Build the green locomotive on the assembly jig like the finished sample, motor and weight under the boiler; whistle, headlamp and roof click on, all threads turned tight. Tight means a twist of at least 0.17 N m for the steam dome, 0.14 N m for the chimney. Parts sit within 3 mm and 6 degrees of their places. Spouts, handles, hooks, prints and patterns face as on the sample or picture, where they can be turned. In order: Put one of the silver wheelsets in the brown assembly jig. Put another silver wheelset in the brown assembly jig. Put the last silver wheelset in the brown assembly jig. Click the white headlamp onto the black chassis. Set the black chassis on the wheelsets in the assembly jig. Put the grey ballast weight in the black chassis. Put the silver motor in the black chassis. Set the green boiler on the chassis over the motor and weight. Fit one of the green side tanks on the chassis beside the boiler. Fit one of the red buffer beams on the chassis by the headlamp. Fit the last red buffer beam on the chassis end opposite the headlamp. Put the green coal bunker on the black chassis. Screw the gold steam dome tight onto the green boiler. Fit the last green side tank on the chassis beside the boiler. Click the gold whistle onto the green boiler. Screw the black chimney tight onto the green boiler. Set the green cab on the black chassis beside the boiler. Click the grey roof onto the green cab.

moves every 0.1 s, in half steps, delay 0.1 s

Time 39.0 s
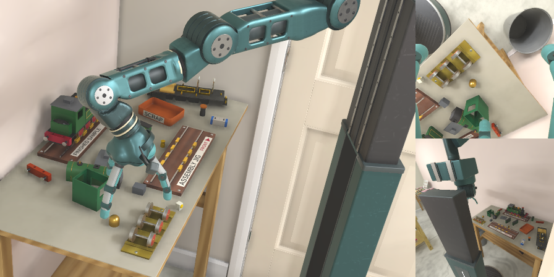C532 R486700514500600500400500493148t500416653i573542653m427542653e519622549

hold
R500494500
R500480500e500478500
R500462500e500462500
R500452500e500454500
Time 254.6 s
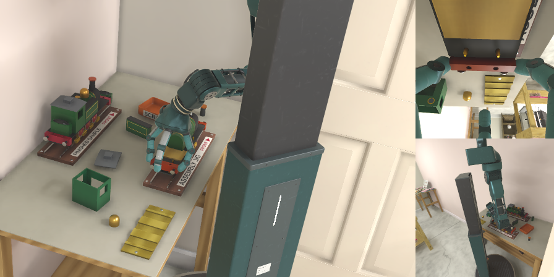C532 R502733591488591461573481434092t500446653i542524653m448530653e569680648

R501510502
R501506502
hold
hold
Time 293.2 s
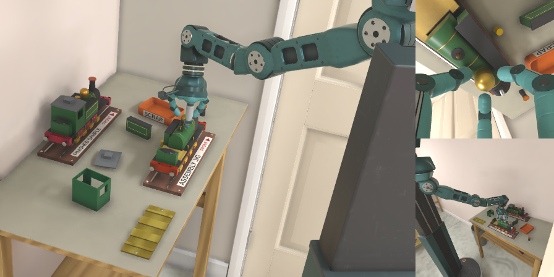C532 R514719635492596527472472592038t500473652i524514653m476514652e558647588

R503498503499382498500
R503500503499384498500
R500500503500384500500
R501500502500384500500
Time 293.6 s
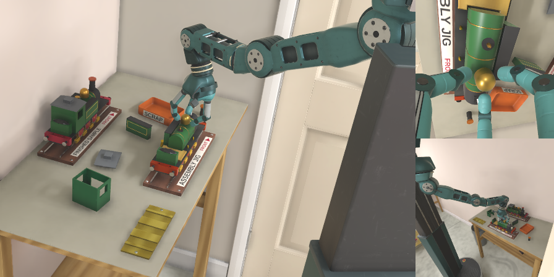C532 R514719635475596512413473542038t500473652i524514653m476514652e557645589

R500500503502382499500
R500500503502382499500
R497500503500384500500
R497500503500384500500
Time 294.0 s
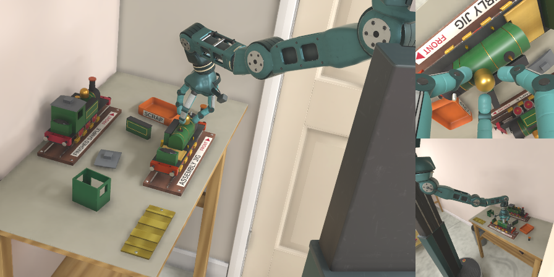C532 R514719635475596489411472464038t500473652i524514653m476514652e557647588

R497500503500384500500
R498500501500384500500
R497500503500384500500
R496500501501384502500
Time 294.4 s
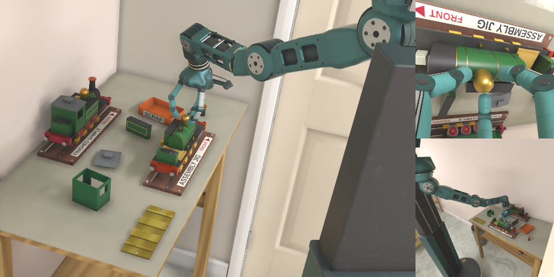C532 R514719635491596473467472410038t500473652i524514653m476514652e558647587

R496500501501386502500
R497500500501404502500
R500500500502432499500
R500500500500462500500
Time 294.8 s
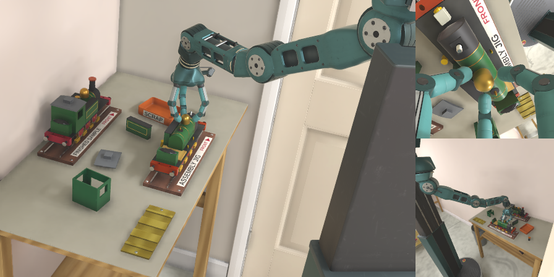C532 R513719636510596474536472411038t500473652i524514653m476514652e558648587

hold
hold
hold
R502500499500502500500t500504500i496498500m503498500
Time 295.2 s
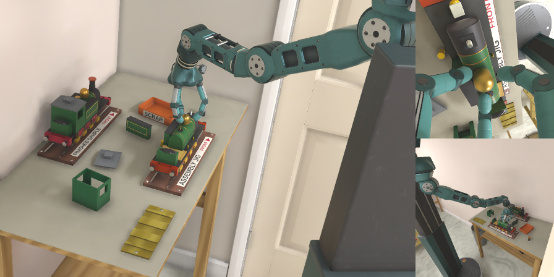C532 R513719636513596475545472415038t500473652i524514653m476514652e558648587

R502500499500504500500t500505500i495497500m504498500
R502500499500506500500t500505500m504498500
R500500500500510500500t500505500i495497500m504498500
R500500500500524500500t500505500i495497500m504498500
